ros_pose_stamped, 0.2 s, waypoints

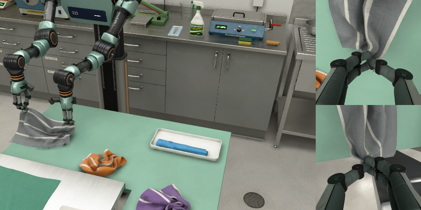R 634 -99 985, 7 3 -100, 100 -4 7, 0, tips 0 -6 145, 12 1 145, -12 3 147. L 599 123 930, 5 1 -100, -92 -38 -5, 0, tips 0 9 144, 12 -3 146, -12 -2 144. Base. Camera 1698 939 1884, -79 -27 -55, -32 95 1
right_pose: {position: {x: 0.6344, y: -0.0992, z: 0.9847}, orientation: {x: 0.719, y: 0.694, z: 0.036, w: 0.011}}
right_gripper: {position: 0.0000}
right_thumb: {thumb_x: 0.0000, thumb_y: -0.0056, thumb_z: 0.1448}
right_index: {index_x: 0.0115, index_y: 0.0010, index_z: 0.1450}
right_middle: {middle_x: -0.0115, middle_y: 0.0034, middle_z: 0.1470}
left_pose: {position: {x: 0.5994, y: 0.1232, z: 0.9297}, orientation: {x: -0.830, y: 0.558, z: -0.017, w: 0.017}}
left_gripper: {position: 0.0000}
left_thumb: {thumb_x: 0.0000, thumb_y: 0.0091, thumb_z: 0.1438}
left_index: {index_x: 0.0115, index_y: -0.0025, index_z: 0.1455}
left_middle: {middle_x: -0.0115, middle_y: -0.0024, middle_z: 0.1445}
base: {forward: 0.0000, left: 0.0000, turn_left: 0.000}

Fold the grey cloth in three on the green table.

right_pose: {position: {x: 0.6389, y: -0.0992, z: 1.0161}, orientation: {x: 0.709, y: 0.703, z: 0.054, w: 0.029}}
right_thumb: {thumb_x: 0.0000, thumb_y: 0.0192, thumb_z: 0.1292}
right_index: {index_x: 0.0115, index_y: -0.0150, index_z: 0.1362}
right_middle: {middle_x: -0.0115, middle_y: -0.0181, middle_z: 0.1352}
left_pose: {position: {x: 0.6120, y: 0.1262, z: 0.9728}, orientation: {x: -0.791, y: 0.610, z: -0.032, w: 0.024}}
left_gripper: {position: 0.0003}
left_thumb: {thumb_x: 0.0000, thumb_y: -0.0123, thumb_z: 0.1318}
left_index: {index_x: 0.0115, index_y: 0.0153, index_z: 0.1361}
left_middle: {middle_x: -0.0115, middle_y: 0.0114, middle_z: 0.1370}
base: {forward: 0.0001, left: 0.0000, turn_left: 0.000}
